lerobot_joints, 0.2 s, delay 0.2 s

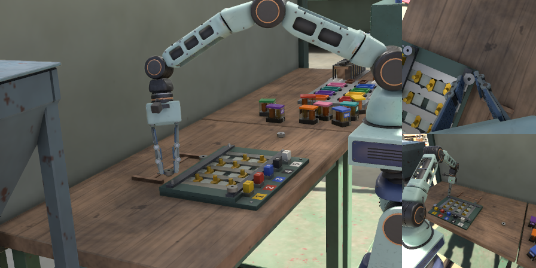R joints -20 57 -2 64 19 65 -117, 590 263 962, -16 22 -96, 80 60 0, 29. Torso joints 440. Base. Camera -335 1634 1539, 49 -83 -28, -87 -49 -6
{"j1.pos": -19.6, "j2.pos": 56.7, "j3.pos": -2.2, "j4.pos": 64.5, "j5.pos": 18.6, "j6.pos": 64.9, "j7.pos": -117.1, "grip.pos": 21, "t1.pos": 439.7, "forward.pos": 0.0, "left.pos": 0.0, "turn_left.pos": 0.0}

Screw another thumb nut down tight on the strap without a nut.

{"j1.pos": -20.0, "j2.pos": 56.2, "j3.pos": -1.4, "j4.pos": 66.4, "j5.pos": 18.3, "j6.pos": 64.1, "j7.pos": -119.5, "grip.pos": 0, "t1.pos": 438.2, "forward.pos": 0.0, "left.pos": 0.0, "turn_left.pos": 0.0}
